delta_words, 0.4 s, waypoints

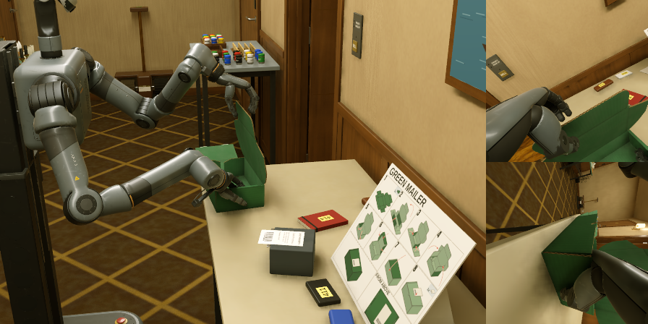R -17 776 1670, 69 71 16, -23 0 97, 4, tips 15 39 122, 25 59 123, 6 59 123, -14 59 121. L -8 524 1817, 18 97 -14, -96 14 -23, 39, tips 17 -19 123, 26 -75 125, 6 -75 125, -15 -75 121. Base. Camera 1605, -1 36 93, 100 2 0

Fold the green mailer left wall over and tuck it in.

R right 4 down 10 near 2 tipright 1 close 4t505526487i499485494m500494497r500496499 L right 3 down 2 tipaway 0 close 12t500495501i499508500m500506500r500506500 B500500500
